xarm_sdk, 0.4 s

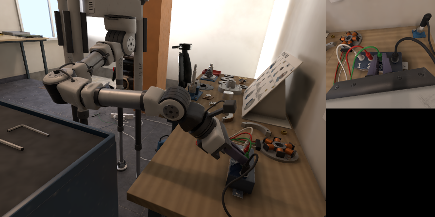R 878 58 58, 54 62 -57, 75 -66 0, 11. Base. Camera 1088 -351 356, -74 53 -40, 56 83 7
arm.set_servo_cartesian([877.7, 57.7, 57.5, 179.8, -55.4, 48.9])
arm.set_gripper_position(84)
base.move(0.0, 0.0, 0.0)

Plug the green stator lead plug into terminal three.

arm.set_servo_cartesian([877.7, 57.6, 54.7, 180.2, -54.3, 48.6])
arm.set_gripper_position(0)
base.move(-0.1, 0.0, 0.0)
